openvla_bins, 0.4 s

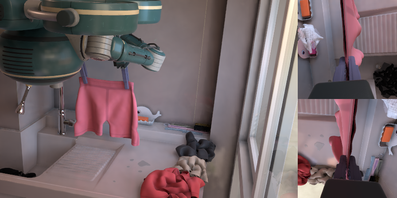R -97 -59 1492, 11 89 44, 23 -45 86, 4. L -287 -85 1531, 17 89 42, -22 45 -86, 5. Camera 734, 6 -95 -31

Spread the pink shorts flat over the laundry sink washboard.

128 128 128 128 128 128 0 128 128 128 128 128 128 0
